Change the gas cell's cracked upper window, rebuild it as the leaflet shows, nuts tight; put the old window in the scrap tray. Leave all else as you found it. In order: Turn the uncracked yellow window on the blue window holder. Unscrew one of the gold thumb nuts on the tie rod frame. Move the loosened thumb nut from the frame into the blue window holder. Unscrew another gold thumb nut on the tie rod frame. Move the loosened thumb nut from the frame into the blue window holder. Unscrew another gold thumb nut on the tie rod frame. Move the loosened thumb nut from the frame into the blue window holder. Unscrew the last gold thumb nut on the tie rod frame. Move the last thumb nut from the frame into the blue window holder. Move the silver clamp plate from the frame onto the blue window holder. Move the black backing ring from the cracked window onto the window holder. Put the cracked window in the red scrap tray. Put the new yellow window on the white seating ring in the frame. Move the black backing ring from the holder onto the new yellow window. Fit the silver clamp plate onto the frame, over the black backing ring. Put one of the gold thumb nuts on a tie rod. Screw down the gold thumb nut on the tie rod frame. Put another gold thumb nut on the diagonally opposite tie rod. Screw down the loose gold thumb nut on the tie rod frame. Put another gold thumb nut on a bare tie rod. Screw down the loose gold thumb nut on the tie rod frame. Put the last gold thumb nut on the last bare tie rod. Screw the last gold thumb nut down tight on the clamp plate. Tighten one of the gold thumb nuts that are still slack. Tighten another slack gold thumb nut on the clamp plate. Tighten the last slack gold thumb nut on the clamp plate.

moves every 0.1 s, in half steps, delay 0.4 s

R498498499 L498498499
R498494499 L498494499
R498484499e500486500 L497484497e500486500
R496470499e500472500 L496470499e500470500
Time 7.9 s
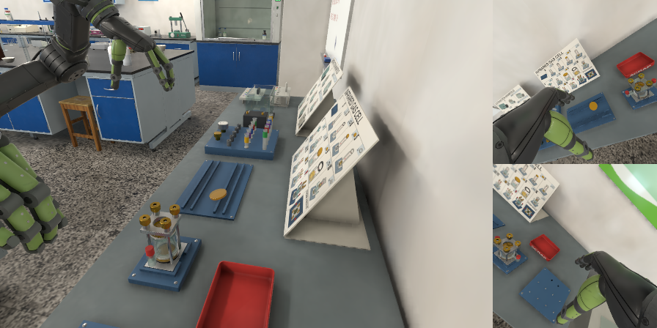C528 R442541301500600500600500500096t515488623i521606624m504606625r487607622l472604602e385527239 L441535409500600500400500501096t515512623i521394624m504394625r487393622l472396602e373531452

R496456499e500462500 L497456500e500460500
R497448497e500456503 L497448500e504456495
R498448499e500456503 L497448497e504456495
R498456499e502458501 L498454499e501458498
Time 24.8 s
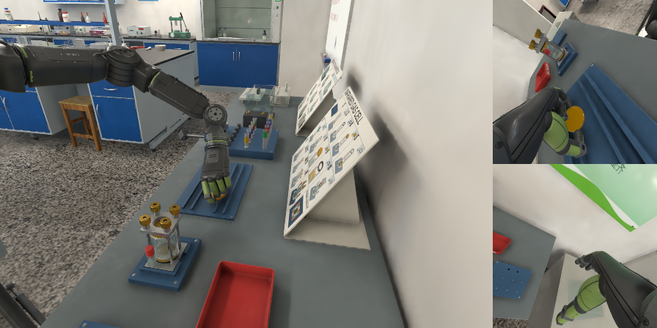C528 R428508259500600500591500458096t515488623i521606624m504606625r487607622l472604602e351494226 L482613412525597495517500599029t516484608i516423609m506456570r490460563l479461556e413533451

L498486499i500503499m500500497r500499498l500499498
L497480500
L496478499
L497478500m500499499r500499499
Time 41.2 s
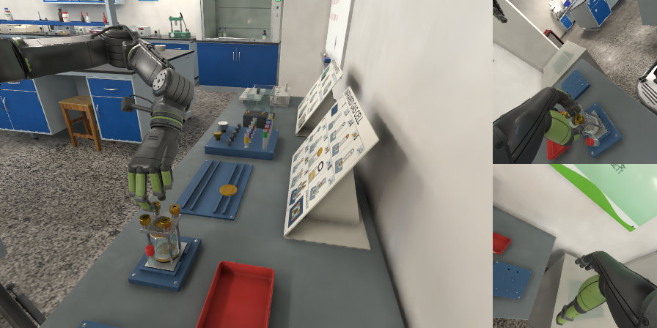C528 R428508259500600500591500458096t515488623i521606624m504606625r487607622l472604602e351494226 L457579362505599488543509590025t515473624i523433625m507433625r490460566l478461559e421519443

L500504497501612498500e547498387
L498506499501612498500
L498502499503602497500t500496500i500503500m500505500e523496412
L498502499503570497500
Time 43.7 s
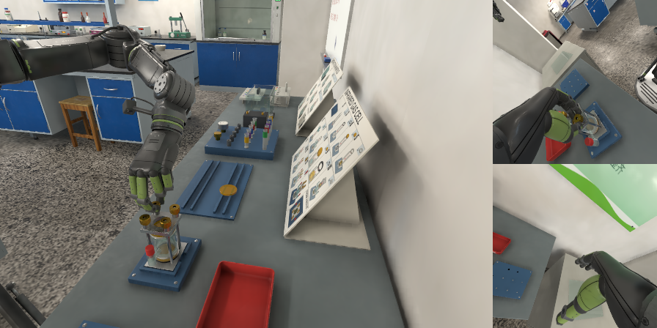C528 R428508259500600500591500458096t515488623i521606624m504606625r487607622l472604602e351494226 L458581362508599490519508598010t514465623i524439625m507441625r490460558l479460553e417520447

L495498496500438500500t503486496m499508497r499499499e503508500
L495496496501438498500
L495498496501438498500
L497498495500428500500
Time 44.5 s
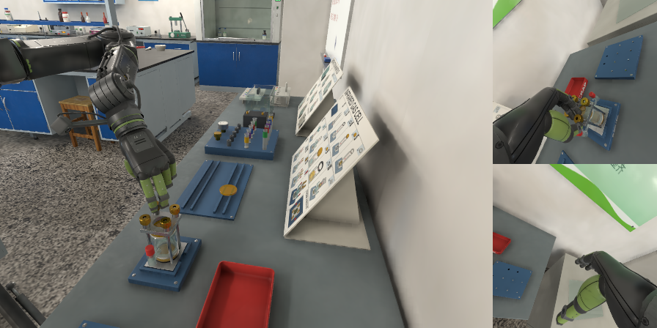C528 R428508259500600500591500458096t515488623i521606624m504606625r487607622l472604602e351494226 L457581362512599502426508567010t515466624i524439625m506441625r490458556l478458551e416521449

L501500496503382500500e567486370
L501500496504382501500e549464370
L500500497504382501500e530440373
L500498500504384501500e513432390
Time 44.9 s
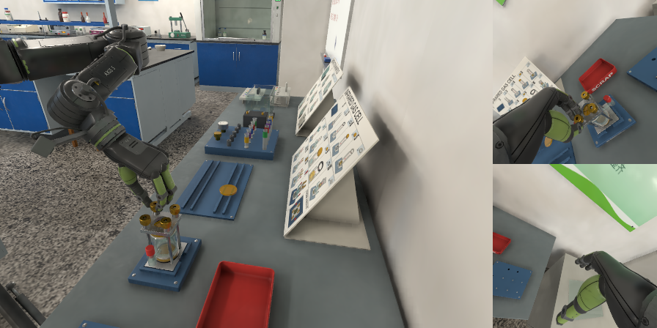C528 R428508259500600500591500458096t515488623i521606624m504606625r487607622l472604602e351494226 L457581361507599510400507501010t515466624i524440625m506442625r490458556l478458551e431519429

L502498501504382501500e503448410
L503498503502388501500t504485494m500506497r500499500e502482436
L500498503502410501500e501494459
L499498504502436501500t502490497i499504499m500504498e499494473
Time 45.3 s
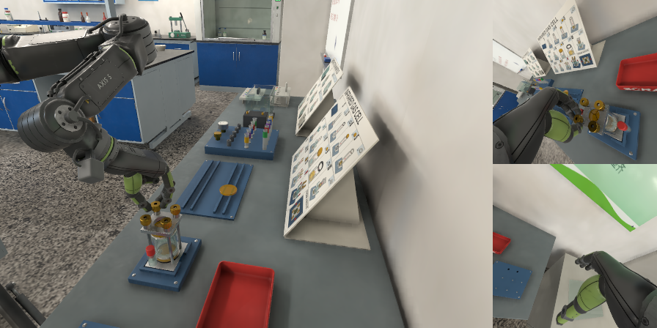C528 R428508259500600500591500458096t515488623i521606624m504606625r487607622l472604602e351493226 L457581361497599513436508424010t514466624i524440624m506442625r490458556l478458551e439508404

L500498503500464500500t500498500i500501500m500501500r500501500
L499498502499486502500t500502501i500499500m500499500
Lt501503500i500496500m500497500
Lt501505500i500494500m500493500r500500501l500500501
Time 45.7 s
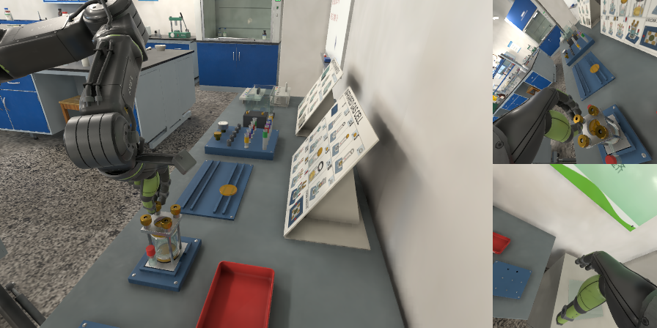C528 R428508258500600500591500458096t515488623i521606624m504606625r487607622l472604602e351494226 L457580361488599508504509400010t514466623i524440624m506442625r490457556l478458551e439504394

Lt502506500i500493501m500492500r500500503
Lt501504500i500498501m500495500r500501503l501502505
L496496502500506500500r500501507l500501503
L494494500500528500500i500501500l501503504
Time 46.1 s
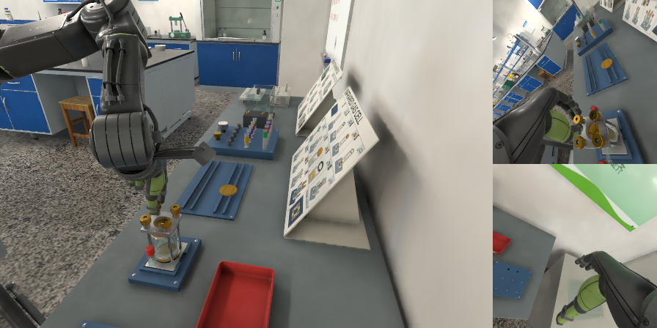C528 R428508259500600500591500458096t515488623i521606624m504606625r487607622l472604602e351494226 L458580361488599507515508401016t514469624i524437625m506439625r490458556l478458551e439505394

L496492499500554500500m500501500l501502503
L496490499500582500500r500500502l501501503
L496492502500600500500r500500502e489468528
L496494502500608500500e486468541
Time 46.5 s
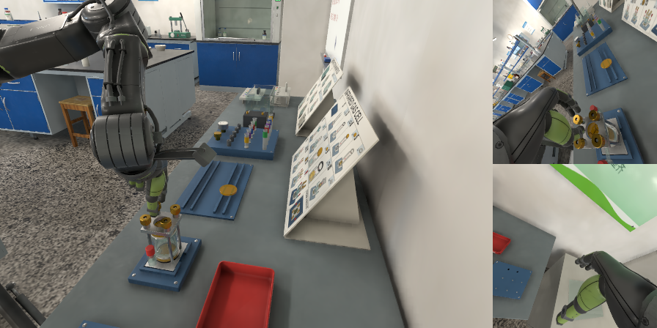C528 R428508259500600500591500458096t515488623i521606624m504606625r487607622l472604602e351494226 L458580361488599507510508401025t515473624i524434626m506433625r490460562l478460555e439504394

L494496500500610500500l500500501
L493500502499612502500e487518595
L495498503497610500500e481548626
L497498503497608500500e466572643
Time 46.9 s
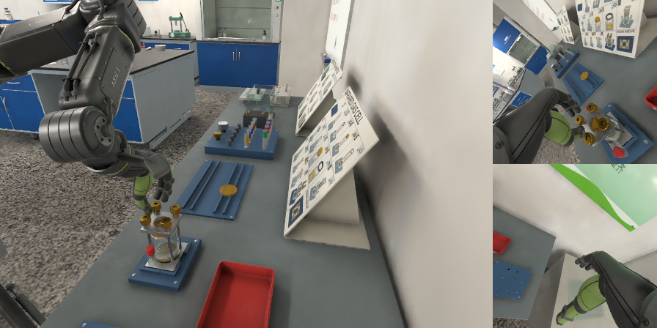C528 R428508259500600500591500458096t515488623i521606624m504606625r487607622l472604602e351493226 L457579361494599513448508415025t515473624i524434625m506433625r490460565l479461558e436498400

L499498504498608499500
L499498507498602499500
L498496506498596499500
L497498503497586500500
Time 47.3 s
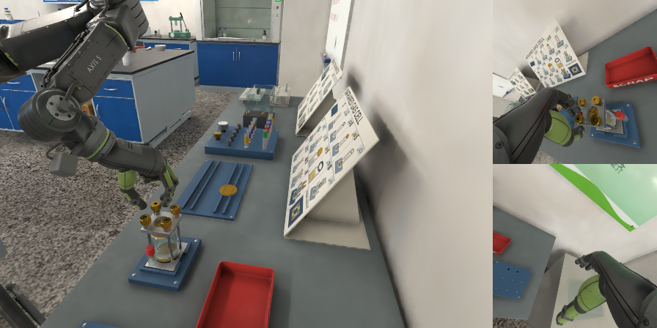C528 R428508259500600500591500458096t515488623i521606624m504606625r487607622l472604602e351494226 L457579361505599513402507482025t515473624i524434625m506433625r490459566l479462559e431506425

L500498503497574500500
L503498503497566500500
L503498503499562502500
L503498503499560502500
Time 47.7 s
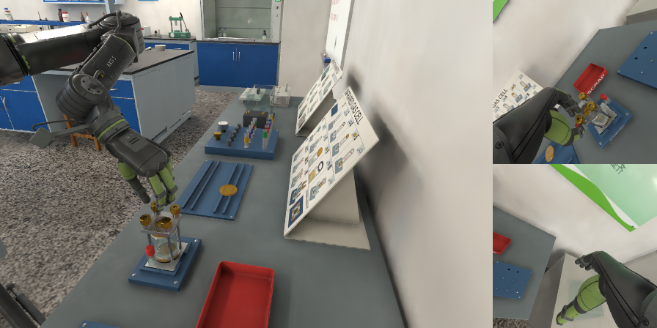C528 R428508259500600500591500458096t515488623i521606624m504606625r487607622l472604602e351494226 L457579362512599506417507555025t515473624i524434625m506433625r490459566l479462559e417515447

L502496501497558500500e500510500
L499498502498558499500
L497498503500562500500
L500496500500566500500
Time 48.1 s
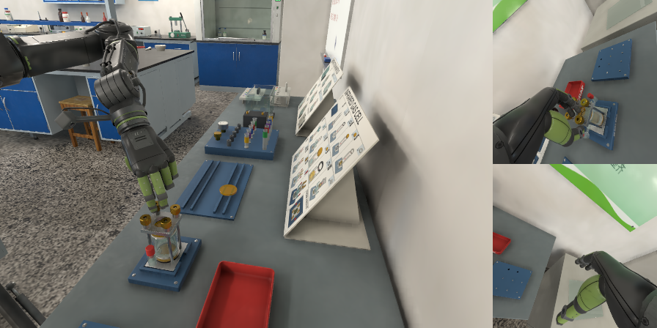C528 R428508259500600500591500458096t515488623i521606624m504606625r487607622l472604602e351494226 L457579361512599498454507588025t515473624i524434625m506433625r490459566l479462559e412517452

L501498498500570500500
L498498499500582500500
L498496499497598500500
L500496497497608500500
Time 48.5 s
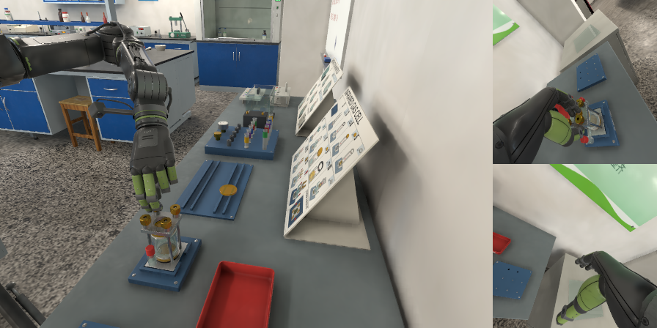C528 R428508259500600500591500458096t515488623i521606624m504606625r487607622l472604602e351494226 L458579362510599492497508600025t515473624i524434625m506433625r490459566l479462559e415518450

L500498497500612500500e568496397
L500500497500612500500
L500500497500612500500
L500504497501612498500e540502392
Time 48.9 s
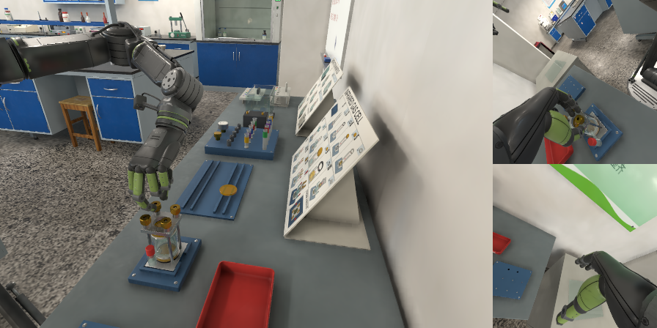C528 R428508259500600500591500458096t515488623i521606624m504606625r487607622l472604602e351494226 L458579362503599486559509580025t515473624i524434625m506433625r490459566l479462559e426519437

L500506497503610497500i500502500m500501500
L500504497503590497500t500496500i500505500m500505500e518490421
L497504500503556500500i500505500
L497498503503528500500i500506500m500505500
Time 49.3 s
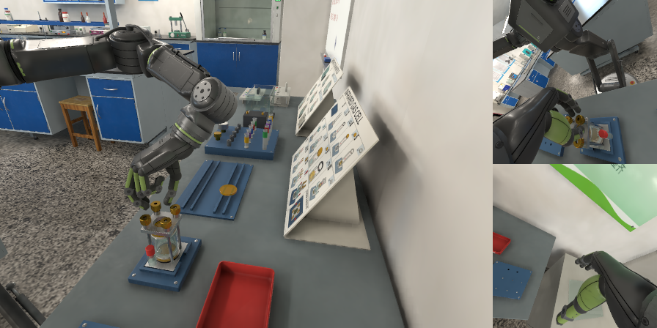C528 R428508259500600500591500458096t515488623i521606624m504606625r487607622l472604602e351494226 L458579361493599486597510520025t515473624i524434625m506433625r490459566l479462559e436519420

Lt500497501i500506500m500505500
Lt500497501i500506500m500505500
Lt500496500i500501499m500501499
Lt500497499i499503499m500502499
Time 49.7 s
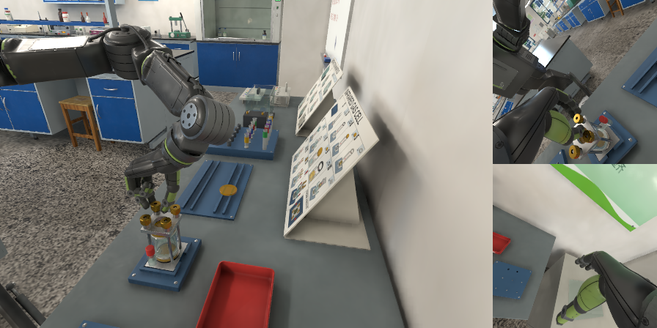C528 R428508258500600500591500458096t515488623i521606624m504606625r487607622l472604602e350494226 L458580361486599493590510458019t515471624i524437626m506437625r490459566l479462559e440518405

L500500500501484498500t501491497i498506498m500505498r500500499l500499499
L499498502501460498500t501486495i498510497m500509497r500500497l501499498
L497498503498428499500t502484494i498512496m500510495l501499497
L496498505498402499500r500500497e481504576
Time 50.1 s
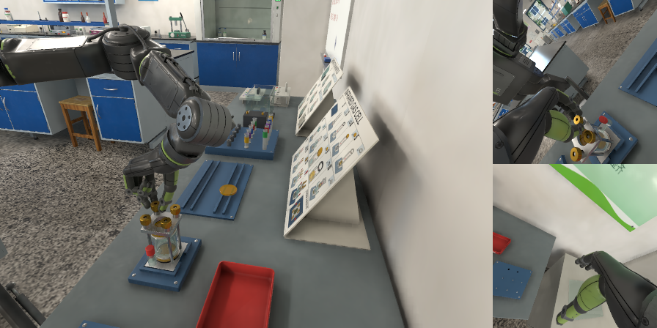C528 R428508259500600500591500458096t515488623i521606624m504606625r487607622l472604602e351493226 L458580361486599494588510454013t515468625i524440626m506440626r490459566l479462559e440518404

L496498505500388500500m499509496r500500497l500500498
L496498505500382500500r500500497l500500498e458498604
L496496505500382500500r500500497l500500498
L495496503500382500500
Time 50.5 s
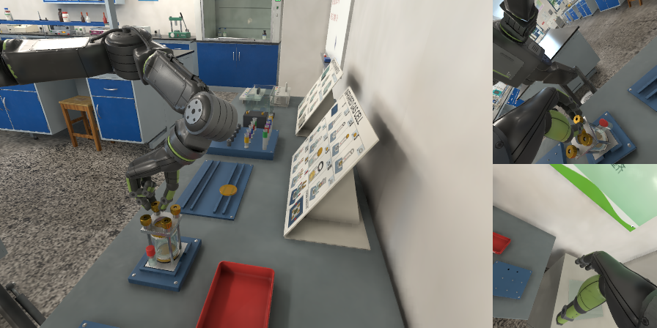C528 R428508259500600500591500458096t515488623i521606624m504606625r487607622l472604602e351493226 L458580361489599491598509482010t514466624i524441626m506441626r490459564l479461557e439519410

L496496502498390499500t504485495r500499497l500499498e433500593
L496498502498404499500
L497498500500412500500
L496498499501422498500r500499498l500499498
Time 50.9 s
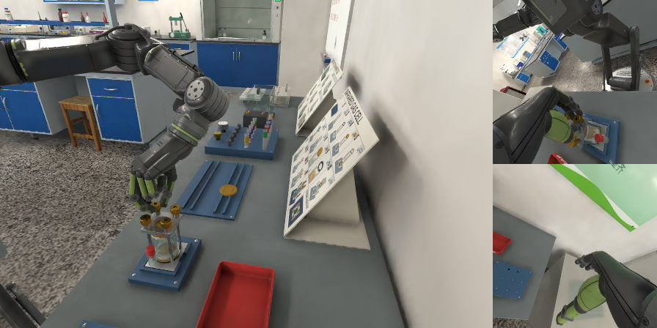C528 R428508259500600500591500458096t515488623i521606624m504606625r487607622l472604602e351494227 L458580361499599487578509562010t514466624i525442626m505441625r490460560l479460554e430519432

L496498499500434497500
L496498499498440499500
L497498500500442500500
L497498500500442500500
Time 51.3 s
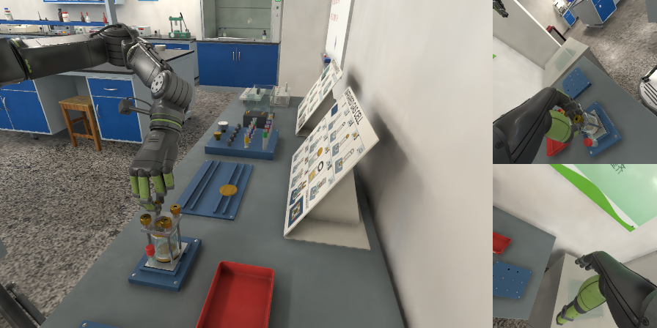C528 R428508259500600500591500458096t515488623i521606624m504606625r487607622l472604602e351494227 L458580362509599492506508599010t515466624i525442626m505442625r490459558l478459552e415519450

L496498499501440498500
L496498499501440498500
L497498497500438500500
L498498499500426500500
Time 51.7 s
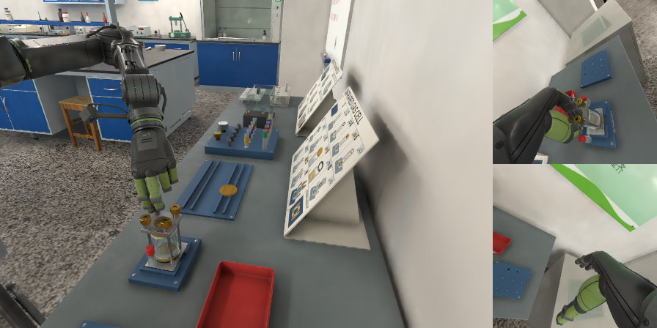C528 R428508259500600500591500458096t515488623i521606624m504606625r487607622l472604602e351494227 L457581362512599497462508592010t515466624i525442626m505442625r490458556l478459551e411520452

L497498497501414498500e561478436
L498498496501406498500
L501498496500394500500
L500498497502384501500e575484374
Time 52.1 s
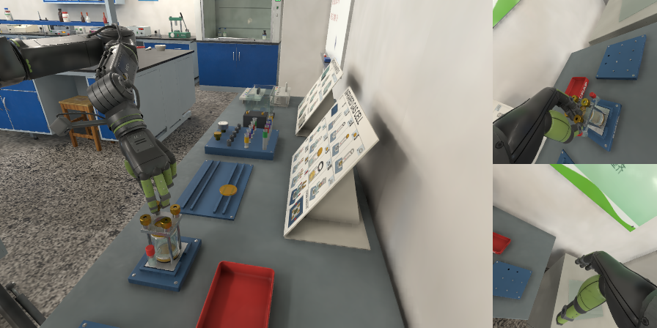C528 R428508259500600500591500458096t515488623i521606624m504606625r487607622l472604602e351494227 L457581361512599503424507565009t515466624i525442626m505442625r490458556l478459551e416519448

L501498498503382500500m500506497r499499499e561484365
L500500497504382501500e543466371
L501500498502382501500e524452381
L502498501502382501500e511458401
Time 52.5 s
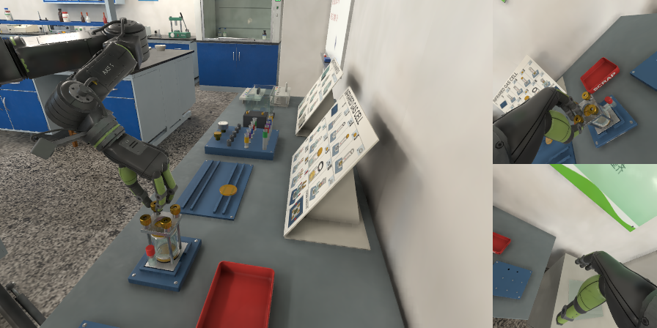C528 R428508259500600500591500458096t515488623i521606624m504606625r487607622l472604602e351494226 L457581361507599510400508497010t515467624i525442626m505443625r490458556l478459551e432515426

L502498501502382501500e506476420
L502498501502392501500e501484440
L502498501500414500500
L502498501499440502500t502491498i498506498m500504499
